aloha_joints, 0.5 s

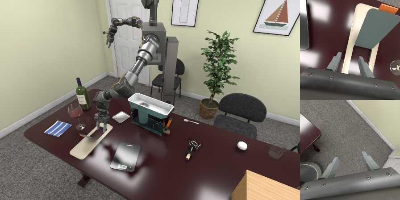R joints 99 68 -97 95 -70 -12 85, 578 -530 1191, 45 -8 -89, 43 -85 29, 70. L joints 40 54 -73 80 -54 -41 -13, 448 520 841, 14 31 -94, 90 -43 0, 51. Torso joints 931. Base. Camera 86 1368 1722, -1 -82 -57, -100 1 2
[0.690, 0.951, -1.274, 1.397, -0.942, -0.720, -0.224, 0.47, 1.736, 1.193, -1.690, 1.666, -1.220, -0.216, 1.485, 0.64, 0.931, 0.000, 0.000, 0.000]

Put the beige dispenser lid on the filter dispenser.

[0.676, 0.932, -1.287, 1.342, -0.879, -0.702, -0.275, 0.47, 1.736, 1.192, -1.690, 1.665, -1.220, -0.216, 1.485, 0.64, 0.930, 0.000, 0.000, 0.000]
